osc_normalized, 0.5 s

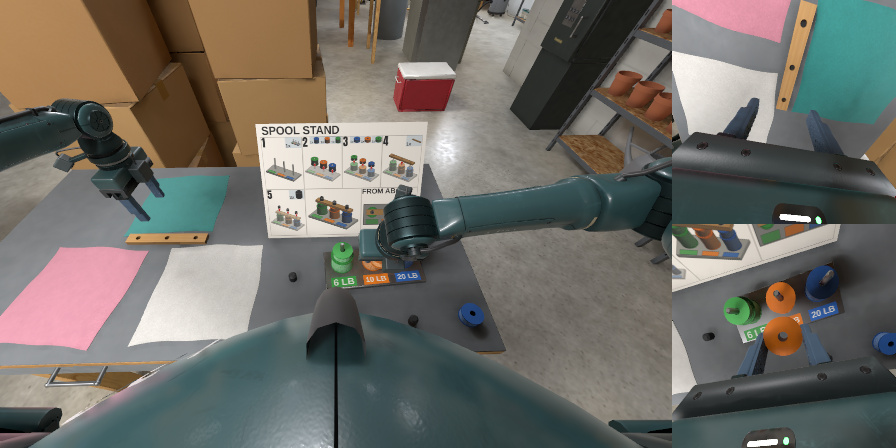R 393 -95 934, 35 0 -94, 0 -100 0, 45. L 525 435 955, -1 -1 -100, 100 1 -1, 67. Base. Head 0 50. Camera 106 0 1388, 64 0 -77, 0 -100 0

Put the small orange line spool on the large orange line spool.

[0.318, 0.000, -0.045, 0.000, 0.000, 0.000, 0.26, 0.000, 0.000, 0.000, 0.000, 0.000, 0.000, -0.22, 0.000, 0.000, 0.000, 0.000, 0.000]
